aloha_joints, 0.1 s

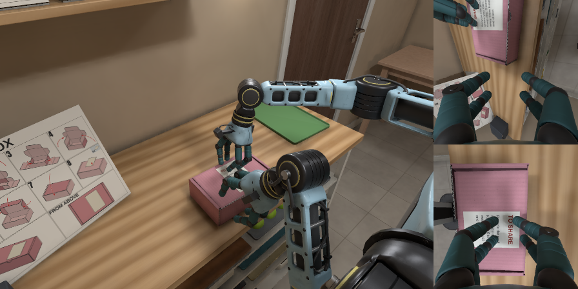R joints 82 14 -86 63 92 -77 48, 563 -6 99, 0 27 -96, 100 -1 -1, 22, tips 19 -19 131, 19 19 131, -19 33 133, -19 -21 131. L joints 3 -8 -35 140 -33 -115 13, 404 114 154, 58 12 -81, -81 0 -58, 50, tips 19 33 131, 19 -33 131, -19 -33 131, -19 33 131. Torso joints 752. Base. Camera 93 423 659, 62 -49 -61, -62 -78 1
[0.055, -0.143, -0.605, 2.444, -0.579, -2.012, 0.231, 0.45, 0.019, 0.033, 0.131, 0.019, -0.033, 0.131, -0.019, -0.033, 0.131, -0.019, 0.033, 0.131, 1.431, 0.242, -1.497, 1.102, 1.612, -1.345, 0.845, 0.19, 0.019, -0.019, 0.131, 0.019, 0.019, 0.131, -0.019, 0.033, 0.133, -0.019, -0.021, 0.131, 0.752, 0.000, 0.000, 0.000]

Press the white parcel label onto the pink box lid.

[0.055, -0.143, -0.604, 2.441, -0.578, -2.009, 0.232, 0.45, 0.019, 0.033, 0.131, 0.019, -0.033, 0.131, -0.019, -0.033, 0.131, -0.019, 0.033, 0.131, 1.489, 0.090, -1.601, 0.980, 1.521, -1.484, 0.921, 0.19, 0.019, -0.019, 0.131, 0.019, 0.019, 0.131, -0.019, 0.019, 0.131, -0.019, -0.020, 0.131, 0.752, 0.000, 0.000, 0.000]
